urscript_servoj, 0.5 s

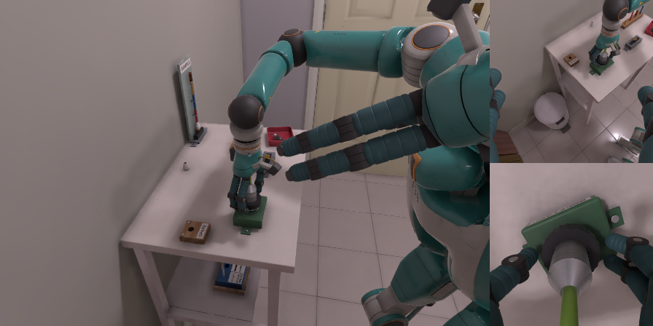R joints 78 68 -69 112 -98 81 -168, 439 -228 61, -1 0 -100, 65 76 0, 64, tips 0 -41 146, 12 40 147, -12 40 147. L joints 75 69 -5 134 -81 82 -70, 383 106 424, 43 -67 -61, -87 -48 -10, 126, tips 0 75 145, 12 -74 147, -12 -74 147. Torso joints 452. Base. Camera 518 350 584, -10 -81 -58, -99 15 -4
servoj([1.3537, 1.1895, -1.2002, 1.9541, -1.7048, 1.4132, -2.9363]) # right
rq_move(125) # right
set_thumb([0.000, -0.041, 0.146]) # right
set_index([0.012, 0.040, 0.147]) # right
set_middle([-0.012, 0.040, 0.147]) # right
servoj([1.3083, 1.2006, -0.0819, 2.3348, -1.4069, 1.4272, -1.2298]) # left
rq_move(0) # left
set_thumb([0.000, 0.075, 0.145]) # left
set_index([0.012, -0.074, 0.147]) # left
set_middle([-0.012, -0.074, 0.147]) # left
set_torso([0.452])
set_base([0.000, 0.000, 0.0000])

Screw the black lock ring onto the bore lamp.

rq_move(155) # right
set_thumb([0.000, -0.037, 0.145]) # right
set_index([0.012, 0.029, 0.147]) # right
set_middle([-0.012, 0.032, 0.147]) # right
set_base([0.000, 0.000, 0.0001])
